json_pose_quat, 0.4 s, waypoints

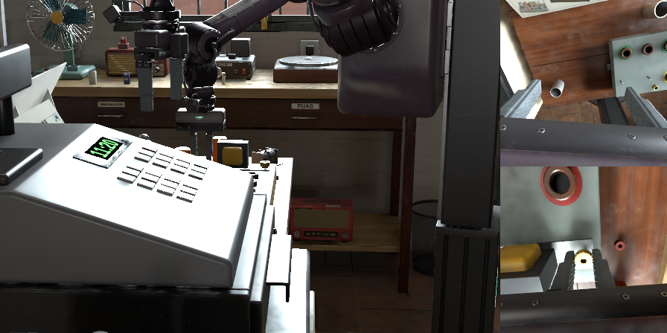R 520 -211 81, -1 1 -100, 97 24 0, 22. L 409 251 313, 0 0 -100, -2 -100 0, 110. Base. Camera -175 1540 561, 30 -92 -26, -95 -31 0
{"right": {"position": [0.520, -0.211, 0.081], "rotation": [0.006, -0.615, -0.788, -0.002], "gripper": 0.022}, "left": {"position": [0.409, 0.251, 0.313], "rotation": [0.001, -1.000, 0.009, 0.000], "gripper": 0.110}, "base": [0.000, 0.000, 0.000]}

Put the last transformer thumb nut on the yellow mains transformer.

{"right": {"position": [0.520, -0.213, 0.080], "rotation": [0.003, -0.727, -0.687, 0.002], "gripper": 0.009}, "base": [0.000, 0.000, -0.001]}
